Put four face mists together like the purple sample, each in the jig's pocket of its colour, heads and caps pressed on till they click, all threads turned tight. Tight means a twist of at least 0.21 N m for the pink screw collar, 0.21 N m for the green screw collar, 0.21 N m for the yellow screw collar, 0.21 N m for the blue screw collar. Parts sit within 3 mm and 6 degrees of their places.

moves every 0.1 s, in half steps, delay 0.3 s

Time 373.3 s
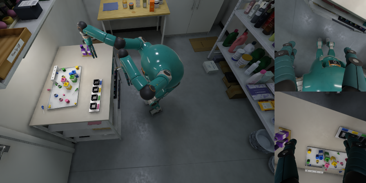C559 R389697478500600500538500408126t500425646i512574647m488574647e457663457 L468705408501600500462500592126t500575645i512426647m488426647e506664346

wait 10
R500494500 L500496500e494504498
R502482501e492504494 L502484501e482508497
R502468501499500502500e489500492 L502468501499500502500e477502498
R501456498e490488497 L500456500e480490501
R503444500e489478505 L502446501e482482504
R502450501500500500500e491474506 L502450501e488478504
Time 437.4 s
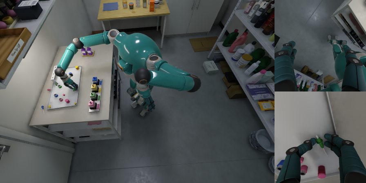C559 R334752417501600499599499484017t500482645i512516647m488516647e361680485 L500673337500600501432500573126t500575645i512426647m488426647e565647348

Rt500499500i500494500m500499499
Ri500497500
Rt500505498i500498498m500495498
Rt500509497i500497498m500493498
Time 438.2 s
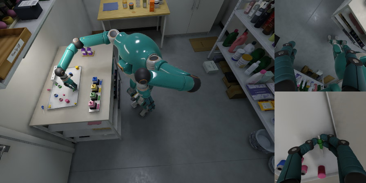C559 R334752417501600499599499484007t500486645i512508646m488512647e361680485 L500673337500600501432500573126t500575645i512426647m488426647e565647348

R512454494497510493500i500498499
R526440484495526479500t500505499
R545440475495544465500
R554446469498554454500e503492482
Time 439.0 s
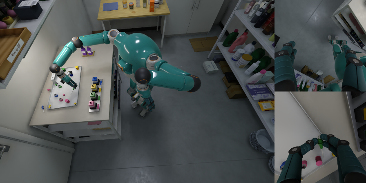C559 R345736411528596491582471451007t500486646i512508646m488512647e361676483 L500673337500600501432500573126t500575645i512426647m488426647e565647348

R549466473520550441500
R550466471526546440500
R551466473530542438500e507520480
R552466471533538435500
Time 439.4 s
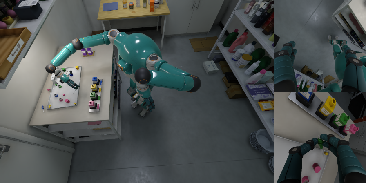C559 R359726404564574480531452418007t500486646i512508646m488512647e362680478 L500673337500600501432500573126t500575645i512426647m488426647e565647348

R554466472536532435500t500506498i500499500
R559462468539528435500t500505498e512554486
R559460468540522437500e515568493
R558464470538514443500e516564492
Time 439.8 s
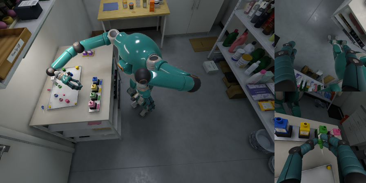C559 R370719398584549474490467406007t500486646i512508646m488512647e364686474 L500673337500600501432500573126t500575645i512426647m488426647e565647348

R557472472532510452500t500506498i500498499e516558494
R543486477519506469500t500505498e515542496
R526502487509502484500e511528495
R515508493i500499500e507518497
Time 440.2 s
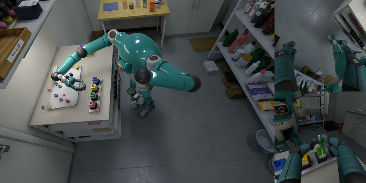C559 R383710391594517471470504405007t500486646i512509646m488512647e367699472 L500673337500600501432500573126t500575645i512426647m488426647e565648348

hold
hold
hold
hold
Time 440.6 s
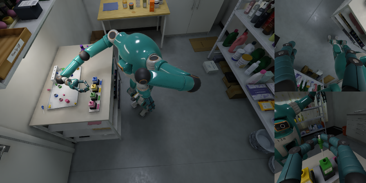C559 R388709389595509470469514406007t500486646i512509646m488512647e369703471 L500673337500600501432500573126t500575645i512426647m488426647e565647348

R496516502499500504500
R495530504497500508500e507518497
R496538502497500505500
R500542500
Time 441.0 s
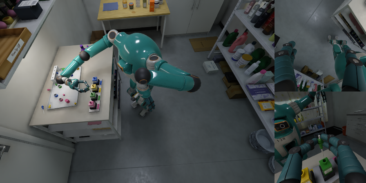C559 R388711389595510470469513406007t500486646i512509647m488512647e369703471 L500673337500600501432500573126t500575645i512426647m488426647e565647348

R500544500
R500546500
R500538500
R500530500
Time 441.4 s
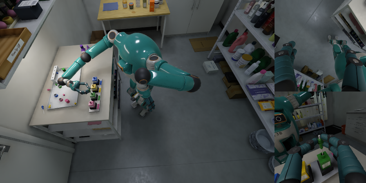C559 R387720389595511470469511406007t500486646i512509647m488512647e371708470 L500673337500600501432500573126t500575645i512426647m488426647e565647348

R500518500
R500506500
hold
R500500500
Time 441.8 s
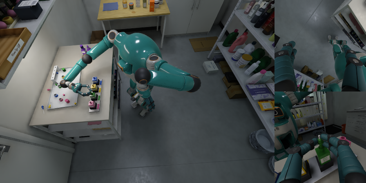C559 R387726389595511470469511406007t500486646i512509647m488512647e373710468 L500673337500600501432500573126t500575645i512426647m488426647e565647348

Rt500504499m500496499
Rt500501500i500499500m500499500
Rt500499500i500501500m500501500
R500502500t500498500i500502500m500502500
Rt500497500i500504500m500503500
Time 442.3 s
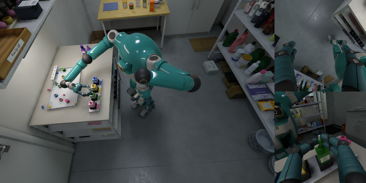C559 R387726389595511470469511406008t500486646i512509647m488513648e373711468 L500673337500600501432500573126t500575645i512426647m488426647e565647348

R500500500t500496500i500505500m500504500
Rt500489499i500514500m500511499
Rt500492499m500509499
hold
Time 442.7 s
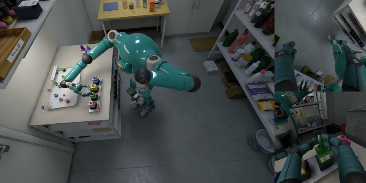C559 R387727389595511470469511406017t500482646i512513647m488517648e373711468 L500673337500600501432500573126t500575645i512426647m488426647e565647348

hold
hold
hold
hold
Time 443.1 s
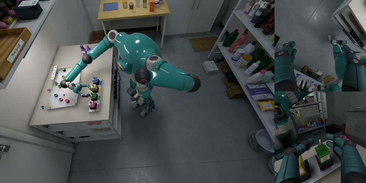C559 R387727389595511470469511406033t500475645i512524647m488525647e373711468 L500673337500600501432500573126t500575645i512426647m488426647e565647348

hold
R500482500
R500466500500500503500
R500470500504500512500
R501480498509500526500
R501484498514500542500
R503484500519500560500e471426521
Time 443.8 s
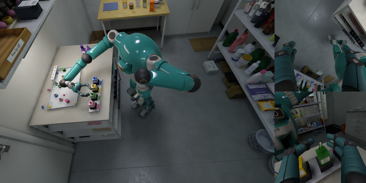C559 R387722389594514470469511406033t500475645i512524647m488525647e371708470 L500673337500600501432500573126t500575645i512426647m488426647e565647348

R504484501524500576500e471406514
R506484499527500583500e478400499
R508488499529500584500e491404481
R508486499527500583500e503406465
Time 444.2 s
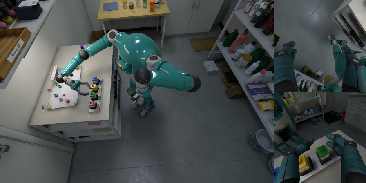C559 R388719389582551474465509407033t500475645i512524647m488525647e365693474 L500673337500600501432500573126t500575645i512426647m488426647e565647348

R507484497526498577500
R507490497523500568500
R507492497516500553500
R504494498511500537500
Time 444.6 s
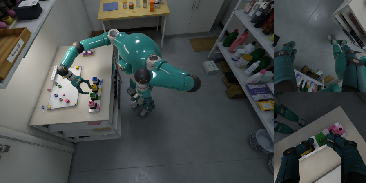C559 R388717389535593489460504408033t500475645i512524647m488525647e365673467 L500673337500600501432500573126t500575645i512426647m488426647e565647348

R500496500506500519500
hold
hold
hold
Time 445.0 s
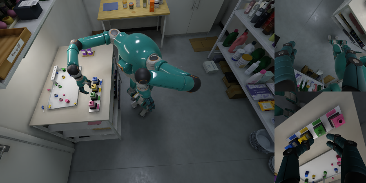C559 R388716389499600500459500409033t500475645i512524647m488525647e369666460 L500673337500600501432500573126t500575645i512426647m488426647e565647348

hold
B501501501
B503502502
B504502503
R501502498 B506503505
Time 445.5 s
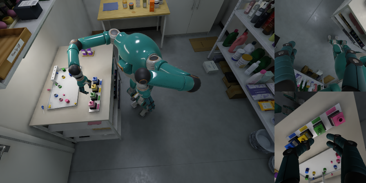C559 R388716389499600500459500409033t500475645i512524647m488525647e369666460 L500673337500600501432500573126t500575645i512426647m488426647e565647348

B507503506
B507504506
B508504506
B509505507
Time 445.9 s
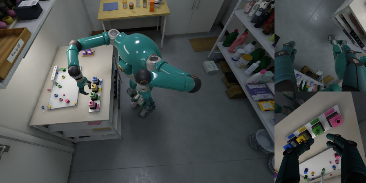C559 R388716385499600500461500408033t500475645i512524647m488525647e368666456 L501673335500600501431500572126t500575645i512426647m488426647e566647346

B509505507
B509505507
B509504507
B508504507
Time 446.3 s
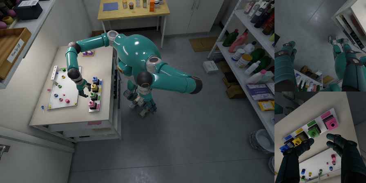C559 R388716380499600500462500407033t500475645i512524647m488525647e367666449 L502673331500600501429500571126t500575645i512426647m488426647e567647344

B507504506
B506504505
B506503504
B505502504
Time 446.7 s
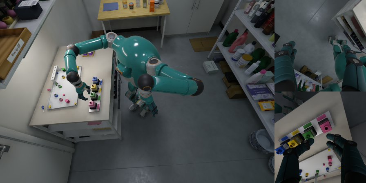C559 R389716373499600500464500407033t500475645i512524647m488525647e366666443 L503673327500600501428500569126t500575645i512426647m488426647e568647342

B503501503
hold
hold
hold
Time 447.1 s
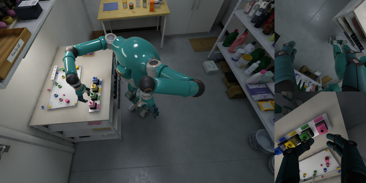C559 R389716369499600500466500406033t500475645i512524647m488525647e365666439 L504673325500600501427500568126t500575645i512426647m488426647e569647340

hold
hold
hold
hold
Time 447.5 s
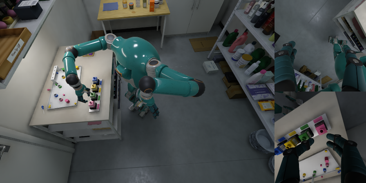C559 R389716370499600500466500406033t500475645i512524647m488525647e365666439 L504673325500600501427500568126t500575645i512426647m488426647e569647340

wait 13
B502502502
B507507509
B514514518
B521521527
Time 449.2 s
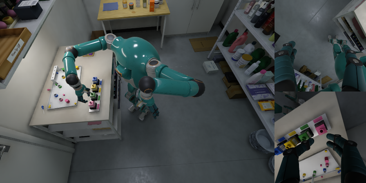C559 R389716370499600500466500406033t500475645i512524647m488525647e365666439 L504673325500600501427500568126t500575645i512426647m488426647e569647340

B526527534
B530532539
B532534542
B532534542
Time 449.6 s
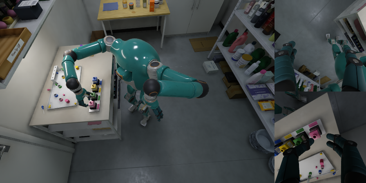C559 R395716354499600500472500404033t500475645i512524647m488525647e367666418 L512673317500600500423500564126t500575645i512426647m488426647e577647335

B530532540
B526527535
B522522528
B516516520
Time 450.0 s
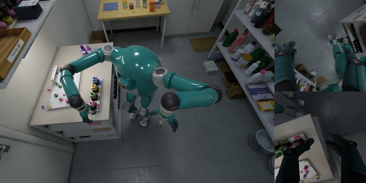C559 R411716319499600500485500401033t500475645i512524647m488525647e374666383 L533673299500600501415500552126t500575645i512426647m488426647e593647327

B508508511
B505504507
B513505513
B526511526
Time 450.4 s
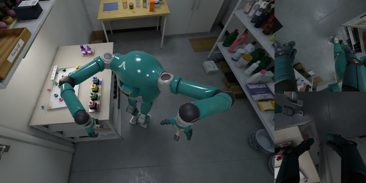C559 R420716304499600500492500400033t500475645i512524647m488525647e379666365 L543673292500600501411499546126t500575645i512426647m488426647e601647324

B540517539
B549522547
B552524551
B550524550
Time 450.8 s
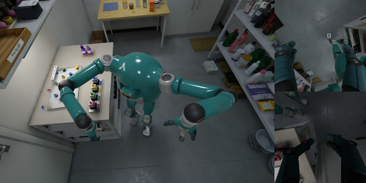C559 R427716290500600499499499400033t500475645i512524647m488525647e381666347 L550672287500600500408500540126t500575645i512426647m488426647e606647322

B544521544
B535516535
B522509522
B508503509
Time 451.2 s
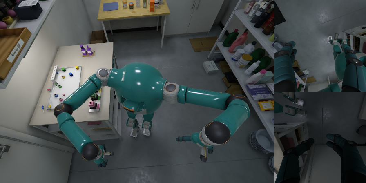C559 R442716259499600500512500401033t500475645i512524647m488525647e391666307 L565673272500600501404500527126t500575645i512426647m488426647e617647315

hold
hold
hold
hold
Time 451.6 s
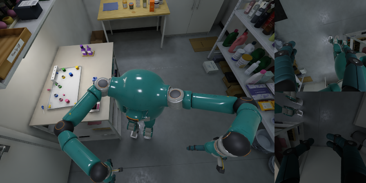C559 R450716248499600500518500402033t500475645i512524647m488525647e394666296 L572673268500600501402500522126t500575645i512426647m488426647e620647314

hold
hold
hold
hold
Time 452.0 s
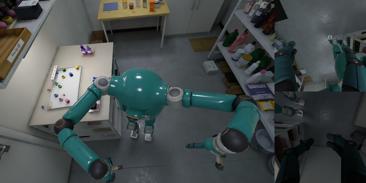C559 R450716249499600500518500402033t500475645i512524647m488525647e394666297 L572673268500600501402500522126t500575645i512426647m488426647e620647314

hold
R487492508500504500500
R471486521500510500500
R447492536500522500500
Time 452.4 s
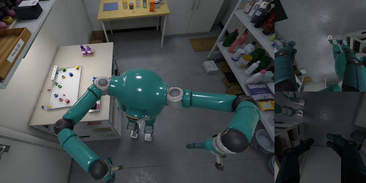C559 R450716249500600500518500402033t500475645i512524647m488525647e394666297 L572673269500600501402500522126t500575645i512426647m488426647e620647314

R427504551500536500500
R408512564502550501500
R397514572502558501500
R395516575502564501500e419490597
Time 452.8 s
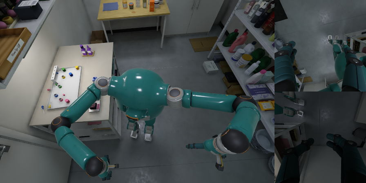C559 R439715256499600499501499400033t500475645i512524647m488525647e383665304 L572673269500600501402500522126t500575645i512426647m488426647e620647314

R394516574500570503500
R394516574500576503500
R394518574500578503500
R394516574499580502500
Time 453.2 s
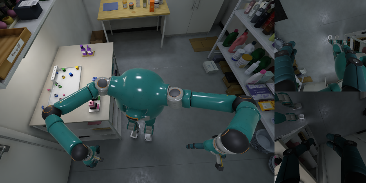C559 R416718272498600499455498411033t500475645i512524647m488525647e365664325 L571673269500600501402500522126t500575645i512426647m488426647e620647314

R392516576499584502500
R394516574498584503500
R392516573498588503500
R392516573498590503500
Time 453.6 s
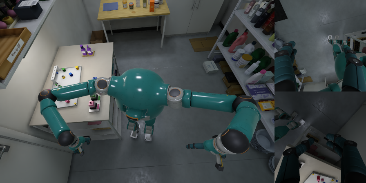C559 R395721286497600500416497446033t500475645i512524647m488525647e355660351 L571673269500600501402500522126t500575645i512426647m488426647e620647314

R392516576497592505500
R394516574495590504500
R391516575495590504500
R392516576495592504500e524476563
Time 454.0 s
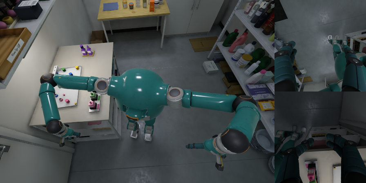C559 R369725305494600501402494519033t500475645i512524647m488525647e356653375 L571673269500600501402500522126t500575645i512426647m488426647e620647314

R392516576495592504500e522484552
R391516575494590505500
R394518574494586505500
R392516576494586505500
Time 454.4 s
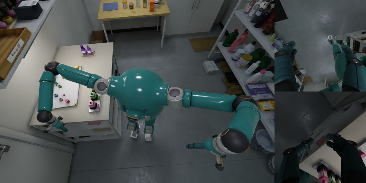C559 R348728319493600501431494572033t500475645i512524647m488525647e361647390 L572673269500600501402500522126t500575645i512426647m488426647e620647314

R392516576492584504500
R392516576492582504500
R394516574492578504500
R394518574494574505500
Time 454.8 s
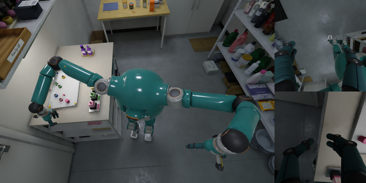C559 R325732335490600501490498600033t500475645i512524647m488525647e364645394 L572673269500600501402500522126t500575645i512426647m488426647e620648314

R392516576494570505500
R391516577494568505500
R395516575495562504500
R405518568495552504500
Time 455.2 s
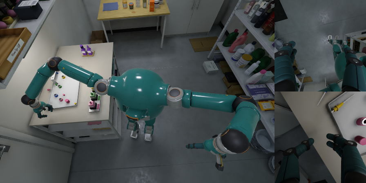C559 R298736354489599502553505585033t500475645i512524647m488525647e361648390 L572673269500600501402500522126t500575645i512426647m488426647e620648314

R418518557495542504500
R438520542498530503500
R460522525499516504500
R478518514499506504500
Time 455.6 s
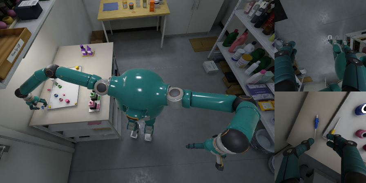C559 R278740368488599502582508556033t500475645i512524647m488525647e355659379 L571673269500600501402500522126t500575645i512426647m488426647e620648314

hold
hold
hold
hold
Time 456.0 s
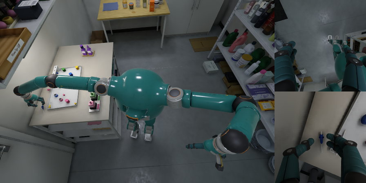C559 R273744372487599502586510550033t500475645i512524647m488525647e353668374 L571673269500600501402500522126t500575645i512426647m488426647e620648314

R500510497494502498500t500501500i500498500m500498500
R502518494488504496500
R503522495485502497500t500504499i500496499m500496499
R501526498487502498500t500500501i500499500m500499500
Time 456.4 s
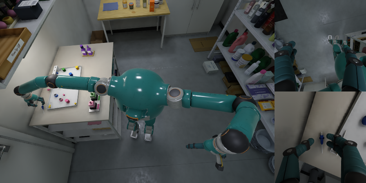C559 R273744371487599500586511550033t500475645i512524647m488525647e353669374 L572673269500600501402500522126t500575645i512426647m488426647e620648314

R502536501t500503499i500497499m500497499
R502534501t500502500i500498500m500498500
Rm500499500
Rt500504499i500497499m500498500
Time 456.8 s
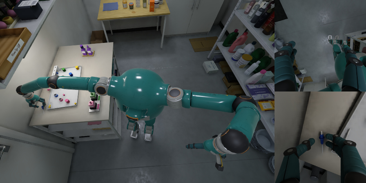C559 R273751370489599492587513547028t500477645i512521646m488522646e352675377 L572673269500600501402500522126t500575645i512426647m488426647e620648314

R500502500t500508498i500494499m500495499
hold
Rt500497501i500503501m500502501
Rt500500502i500498501m500498501
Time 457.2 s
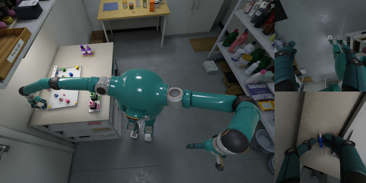C559 R273753370489599492587513547019t500482644i512518645m488518646e352677376 L572673269500600501402500522126t500575645i512426647m488426647e620648314

hold
Ri500497501
Rt500504500i500496500m500496500
Rt500504500i500496500m500496500
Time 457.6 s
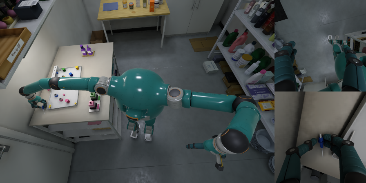C559 R273752370489599492587514547016t500483645i512516646m488516646e352677377 L572673269500600501402500522126t500575645i512426647m488426647e620648314

Rt500501500i500499500m500501500
Rt500503498i500498499m500498499
Rt500506497i500497498m500496498
hold
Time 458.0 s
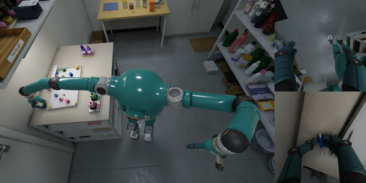C559 R273752370489599492587514547012t500485646i512513647m488513647e352677377 L572673269500600501402500522126t500575645i512426647m488426647e620648314

Ri500496499
hold
hold
R500482500
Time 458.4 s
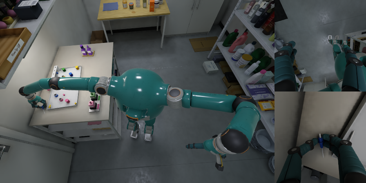C559 R273753370489599492587514547011t500486645i512513646m488514646e352677376 L571673269500600501402500522126t500575645i512426647m488426647e620648314

R500460500t500503499i500498499m500497499
R500434500
R500420500
R500414500
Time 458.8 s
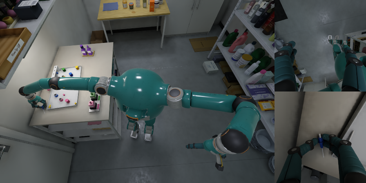C559 R273750370489599492587513547010t500486645i512512646m488514646e352673377 L571673269500600501402500522126t500575645i512426647m488426647e620648314

R500422500
R500436500
R501458498
R500478500
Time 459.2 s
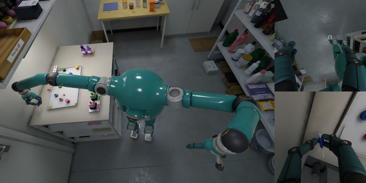C559 R273733370489599492587514547011t500485645i512513646m488514646e354664379 L572673269500600501402500522126t500575645i512426647m488426647e620648314

hold
hold
hold
B499500499
